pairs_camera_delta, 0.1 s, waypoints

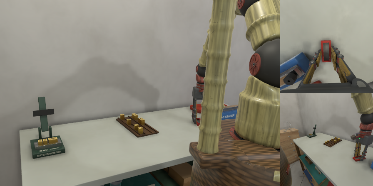R 327 144 1305, -4 97 25, -100 -4 0, 35. Camera 1281, 3 -97 -25

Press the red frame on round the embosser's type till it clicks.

position x=-6 y=-44 z=-15 rotation rx=-0.1 ry=-0.1 rz=+0.2 grip=-13
